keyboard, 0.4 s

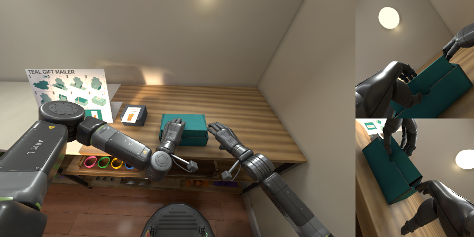R 181 513 340, -10 78 62, -52 -57 64, 96, tips 15 -12 123, 21 104 124, 4 106 125, -13 107 122, -28 104 102. L 13 465 337, 18 79 59, -22 62 -76, 45, tips 14 -21 123, 21 -82 125, 4 -81 125, -12 -80 122, -27 -78 109. Base. Head 0 45. Camera 1372, 0 74 67, 100 0 0

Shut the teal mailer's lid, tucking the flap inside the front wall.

R> x8 L> a1 f25 s9 k5 j2 z17 thumb 2 8 0 index -1 -7 0 middle 0 -8 1 ring 0 -7 0 little 0 -10 0
